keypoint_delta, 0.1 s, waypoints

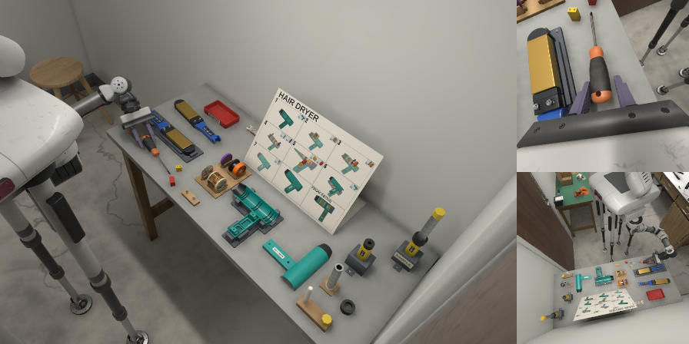R -348 1005 1007, 41 72 -56, -80 0 -60, 40. Base. Camera 1021, 5 75 66, 100 -7 0

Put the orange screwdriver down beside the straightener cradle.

R500493499496502499504502505 B500500500
